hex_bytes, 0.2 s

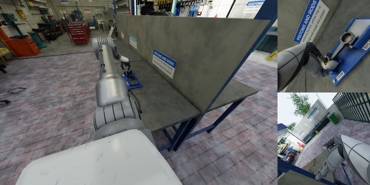R 489 37 119, 1 22 98, 99 11 -3, 104, tips 9 -10 133, 25 112 135, 7 113 135, -11 113 131. L -134 438 904, -6 94 35, -98 2 -20, 21, tips 14 -25 134, 15 -77 135, 7 -47 80, -11 -43 71. Base. Head 71 40. Camera 536, 0 65 76, 100 0 0

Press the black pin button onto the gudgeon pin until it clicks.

8008027FC8008008000008008008008008008008008008008008008008107FB82A800800800CEF80080080080A80C7FD800800800800800800800800800800800
